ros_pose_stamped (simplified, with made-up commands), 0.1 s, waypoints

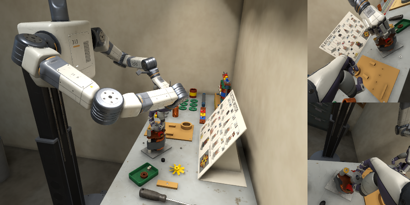R 465 25 141, -5 1 -100, -83 56 4, 33, tips 15 22 124, 23 71 126, 7 69 125, -10 43 56, -22 42 51. L 438 250 178, 0 0 -100, -87 50 0, 10, tips 17 -29 106, 17 -65 108, 6 -44 74, -10 -40 66, -22 -39 60. Base. Camera 668 -846 644, -22 89 -39, 97 24 -1
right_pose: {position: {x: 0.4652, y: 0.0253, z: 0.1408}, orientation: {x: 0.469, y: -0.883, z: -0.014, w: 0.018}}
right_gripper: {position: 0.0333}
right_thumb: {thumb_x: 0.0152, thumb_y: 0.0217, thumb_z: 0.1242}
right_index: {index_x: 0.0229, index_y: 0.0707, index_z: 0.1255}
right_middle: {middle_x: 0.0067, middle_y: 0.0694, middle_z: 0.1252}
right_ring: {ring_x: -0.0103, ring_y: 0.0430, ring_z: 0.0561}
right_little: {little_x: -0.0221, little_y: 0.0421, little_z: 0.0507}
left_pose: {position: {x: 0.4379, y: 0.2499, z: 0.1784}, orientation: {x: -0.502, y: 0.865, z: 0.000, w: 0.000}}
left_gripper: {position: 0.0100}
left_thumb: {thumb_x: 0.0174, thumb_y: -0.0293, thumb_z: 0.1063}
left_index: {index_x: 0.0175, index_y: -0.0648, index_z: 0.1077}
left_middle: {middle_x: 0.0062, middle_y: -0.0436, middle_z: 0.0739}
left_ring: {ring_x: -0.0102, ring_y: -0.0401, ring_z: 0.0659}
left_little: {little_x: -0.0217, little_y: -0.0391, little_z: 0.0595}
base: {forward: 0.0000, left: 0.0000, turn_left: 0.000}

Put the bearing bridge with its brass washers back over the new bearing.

right_pose: {position: {x: 0.4651, y: 0.0253, z: 0.1401}, orientation: {x: 0.468, y: -0.883, z: -0.014, w: 0.018}}
right_gripper: {position: 0.0185}
right_thumb: {thumb_x: 0.0180, thumb_y: 0.0438, thumb_z: 0.1182}
right_index: {index_x: 0.0213, index_y: 0.0575, index_z: 0.1224}
right_middle: {middle_x: 0.0062, middle_y: 0.0595, middle_z: 0.1211}
right_ring: {ring_x: -0.0105, ring_y: 0.0433, ring_z: 0.0561}
right_little: {little_x: -0.0216, little_y: 0.0417, little_z: 0.0510}
left_pose: {position: {x: 0.4379, y: 0.2497, z: 0.1784}, orientation: {x: -0.501, y: 0.865, z: 0.002, w: -0.001}}
left_gripper: {position: 0.0106}
left_thumb: {thumb_x: 0.0172, thumb_y: -0.0298, thumb_z: 0.1064}
left_index: {index_x: 0.0171, index_y: -0.0648, index_z: 0.1077}
left_middle: {middle_x: 0.0061, middle_y: -0.0439, middle_z: 0.0739}
left_little: {little_x: -0.0217, little_y: -0.0396, little_z: 0.0593}
base: {forward: -0.0002, left: -0.0004, turn_left: 0.000}
